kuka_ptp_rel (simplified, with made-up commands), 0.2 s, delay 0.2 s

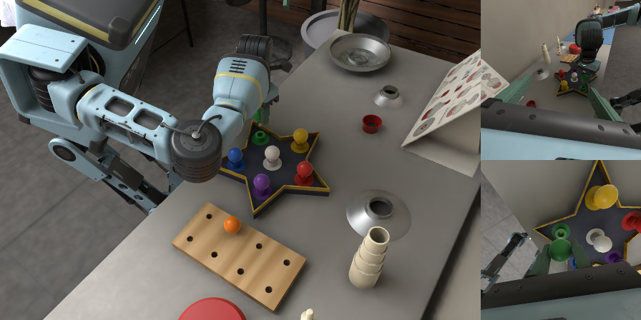R joints 105 21 -83 106 -101 96 -147, 443 -39 113, 0 0 -100, 78 -63 0, 38. L joints 79 41 -19 94 114 -83 116, 541 197 329, 8 -93 -35, -95 4 -32, 110. Torso joints 391. Base. Camera 603 -795 838, -19 62 -76, 98 20 -8

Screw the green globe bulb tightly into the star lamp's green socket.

R: PTP_REL {A1 -0.57, A2 0.08, A3 -0.50, A4 -0.09, A5 -0.70, A6 -0.56, A7 -0.12}
R: GRIP(32.0)
